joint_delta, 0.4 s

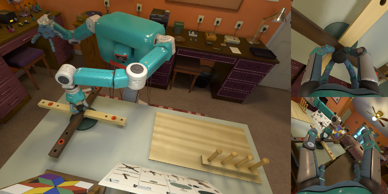R joints -2 54 33 131 116 -55 66, 372 -311 1114, 57 82 -7, 82 -57 -8, 126, tips 0 -73 123, 72 0 123, 0 72 123, -72 0 123. L joints 87 20 -67 64 -96 93 160, 533 36 906, 0 1 -100, -18 98 1, 35, tips 0 24 123, 25 0 123, 0 -25 123, -24 0 124. Torso joints 388. Base. Camera 802 525 1510, -63 -29 -72, -49 87 8

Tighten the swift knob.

L499501500503499498501482t500488495i482500493m500516493r517500492
